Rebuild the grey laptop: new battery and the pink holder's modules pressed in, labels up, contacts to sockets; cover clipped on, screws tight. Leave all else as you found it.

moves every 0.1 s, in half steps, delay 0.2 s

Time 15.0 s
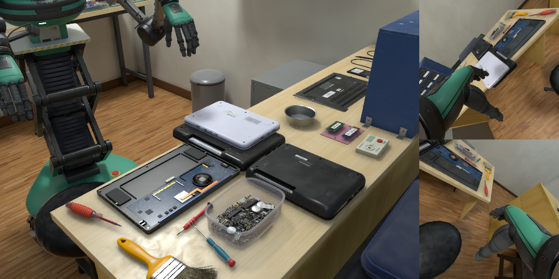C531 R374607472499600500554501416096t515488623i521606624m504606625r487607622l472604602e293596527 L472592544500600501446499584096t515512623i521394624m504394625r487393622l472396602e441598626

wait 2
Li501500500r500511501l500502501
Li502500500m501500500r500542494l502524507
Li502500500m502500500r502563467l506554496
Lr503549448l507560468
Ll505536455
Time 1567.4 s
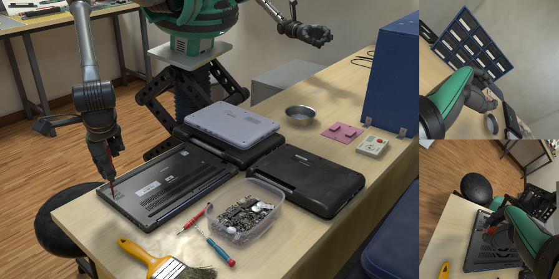C531 R441621416521597489447521582010t516533624i524558625m505556625r490543556l478542551e433521467 L590594575479500402402500521042t515482624i523425626m506425625r490460566l479461560e535562691

R499498494497390500500
R501500496498390499500t502517495
R503500497498390499500
R503500497497390500500
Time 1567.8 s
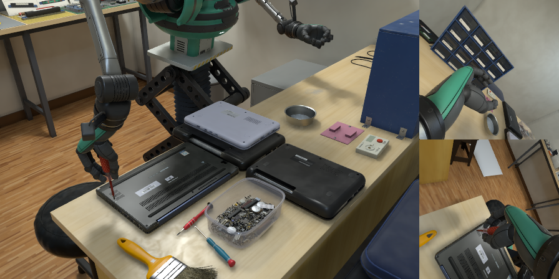C531 R441621415522597508404521517010t516533624i524558625m505556625r490543556l478542551e434516469 L590594575479500402402500521042t515482624i523425626m506425625r490460566l479461560e535562691

R503500497497390500500
R504500498498396499500
R503500500500434500500
R502500501
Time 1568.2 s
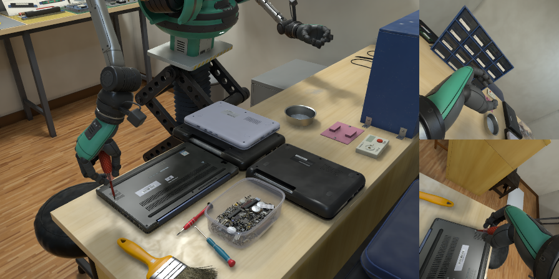C531 R441621415510597522421521442010t516533624i524559625m505556625r490543556l478542551e433509474 L590595575479500402402500521042t515482624i523425626m506425625r490460566l479461560e535562691

hold
R500500500498500499500
hold
hold
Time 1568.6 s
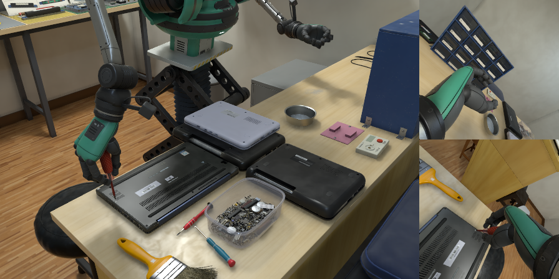C531 R441622415505597523434521428010t516533624i524559625m505556625r490543556l478542551e432507476 L590595575479500402402500521042t515482624i523425626m506425625r490460566l479461560e535562691

R499502502
R499506502
R499508502
R500506500
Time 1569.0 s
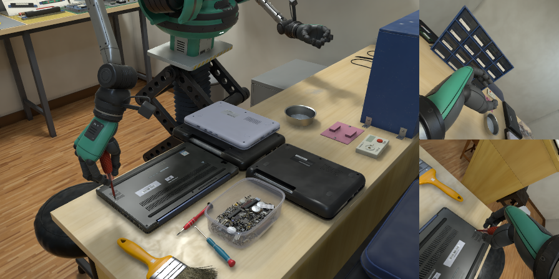C531 R441622415506597523434521427010t516533624i524559625m505556625r490543556l478542551e432507476 L590594575479500402402500521042t515482624i523425626m506425625r490460566l479461560e535562691

R500504500
hold
hold
hold
hold
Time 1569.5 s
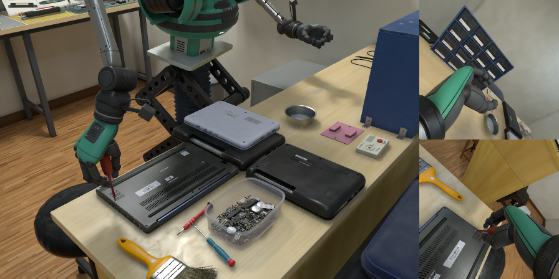C531 R441623415506597523434521428010t516533624i524559625m505556625r490543556l478542551e432508476 L590595575479500402402500521042t515482624i523425626m506425625r490460566l479461560e535562691

R500502500
hold
hold
R501500498
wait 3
R500500500500508500500
R500502500500524500500
R499504502500540500500
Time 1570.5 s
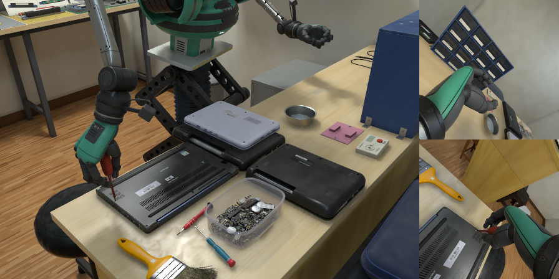C531 R441623415506597523434521428010t516533624i524559625m505556625r490543556l478542551e432508475 L590595575479500402402500521042t515482624i523425626m506425625r490460566l479461560e535562691

R499504502502556501500
R499504502502568501500
R497504503503580500500
R496506505501588498500
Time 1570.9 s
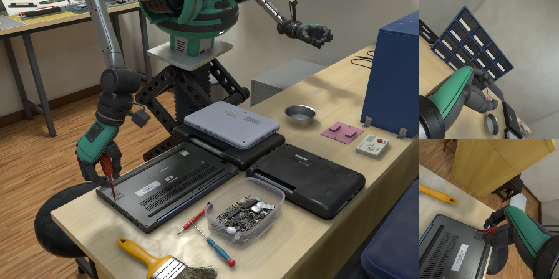C531 R441623415511597520417521448010t516533624i524559625m505556625r490543556l478542551e433510473 L590595575479500402402500521042t515482624i523425626m506425625r490460566l479461560e535562691

R497506503502588501500
R499504504502580501500
R499506504503568500500
R499506502501546498500
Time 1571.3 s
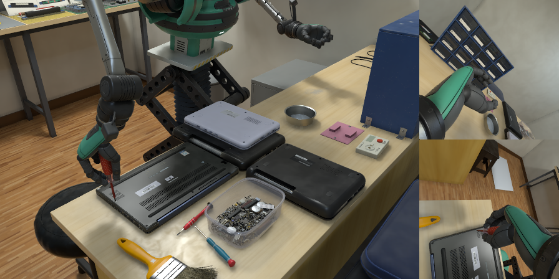C531 R441623415521597510402521504010t515533624i524558625m505556625r490543556l478542551e434515470 L590595575479500402402500521042t515482624i523425626m506425625r490460566l479461560e535562691

R499506502500522500500
hold
hold
hold
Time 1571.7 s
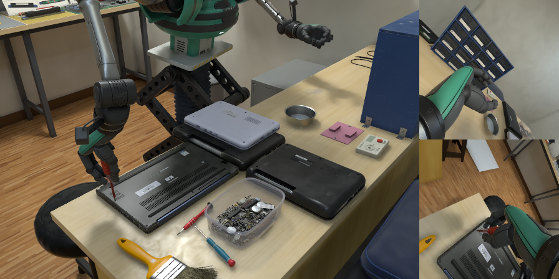C531 R441623416524597502410521537010t515533624i524558625m505556625r490543556l478542551e434518468 L590595575479500402402500521042t515482624i523425626m506425625r490460566l479461560e535562691

R500506500502508501500
R499504502502522501500
R499504502503540500500
R499506502501556498500
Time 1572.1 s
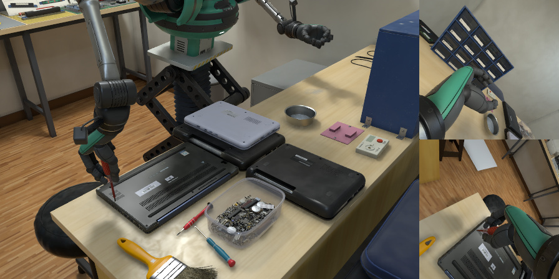C531 R441623416523597501411521541010t515533624i524558625m505556625r490543556l478542551e434518468 L590595575479500402402500521042t515482624i523425626m506425625r490460566l479461560e535562691

R500506503500568500500
R500506503502580501500
R500504503502588501500
R500506503502588501500
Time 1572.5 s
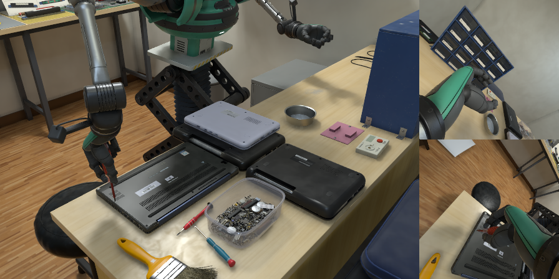C531 R441623416522597491436521574010t515533624i524558625m505556625r490543556l478542551e433521467 L590595575479500402402500521042t515482624i523425626m506425625r490460566l479461560e535562691

R502506501502580501500
R502506501501568498500
R500506500501546498500
R498506499500522500500
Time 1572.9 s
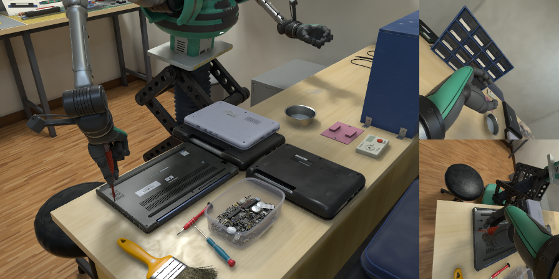C531 R442623416513597481489521597010t515533624i524558625m505556625r490543556l478542551e432523467 L590595575479500402402500521042t515482624i523425626m506425625r490460566l479461560e535562691

hold
hold
R497506500502502501500
R500506500502516501500
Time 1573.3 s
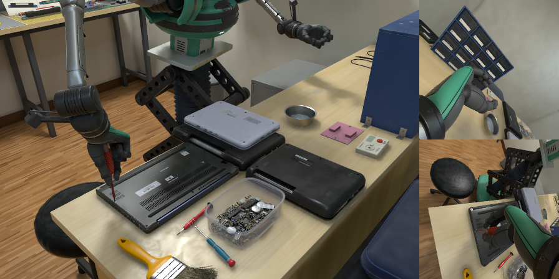C531 R442623416510597479504521598010t515533624i524558625m505556625r490543556l478542551e432523467 L590595575479500402402500521042t515482624i523425626m506425625r490460566l479461560e535562691

R500506500500532500500
R502504501500548500500
R502506501502562501500
R503506500502576501500
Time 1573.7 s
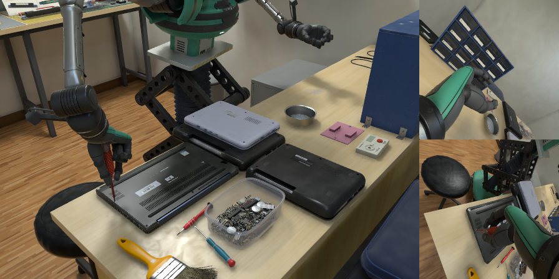C531 R442623416507597477519521596010t515533624i524558625m505556625r490543556l478542551e432522468 L590595575479500402402500521042t515482624i523425626m506425625r490460566l479461560e535562691

R503504500501586498500
R503504500501588498500
R503506500502586501500
R502506501502574501500
